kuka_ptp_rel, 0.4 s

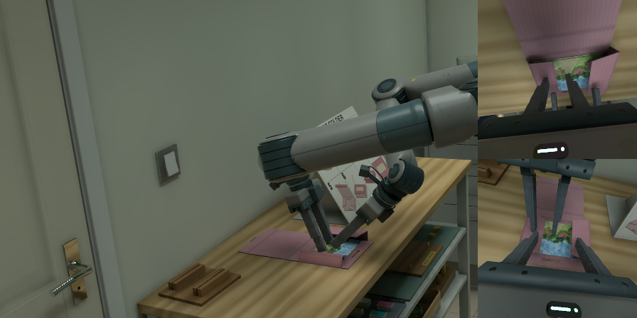R joints 80 -5 -120 114 -150 95 -55, 512 109 49, 70 7 -71, 11 -99 2, 88. L joints 78 30 -99 90 98 -83 65, 546 149 36, -34 -4 -94, 12 -99 0, 40. Torso joints 783. Base. Camera -406 1600 794, 62 -74 -28, -78 -62 -11

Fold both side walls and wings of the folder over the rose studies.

R: PTP_REL {A1 -1.29, A2 -0.54, A3 -0.94, A4 -1.67, A5 -1.10, A6 -0.72, A7 0.43}
R: GRIP(87.9)
L: PTP_REL {A1 3.44, A2 0.89, A3 0.38, A4 5.29, A5 -4.70, A6 0.30, A7 -0.64}
L: GRIP(40.4)
